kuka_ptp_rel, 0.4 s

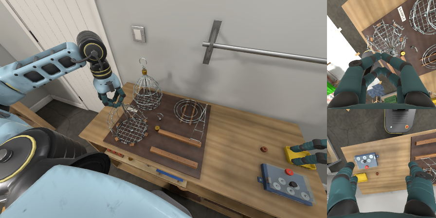R joints 110 71 -90 121 105 -103 -39, 387 -273 349, 0 0 -100, 0 100 0, 112, tips 19 -66 131, 19 66 131, -19 66 131, -19 -66 131. L joints 98 101 -84 131 -83 102 10, 315 386 297, -2 2 -100, 94 -35 -2, 0, tips 19 6 131, 19 -7 131, -19 -5 130, -19 6 130. Torso joints 768. Base. Head 30 50. Camera 119 39 663, 56 32 -77, 50 -87 0

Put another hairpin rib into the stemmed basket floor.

L: PTP_REL {A1 -1.13, A2 0.42, A3 -0.94, A4 0.39, A5 -1.19, A6 -1.70, A7 -0.69}
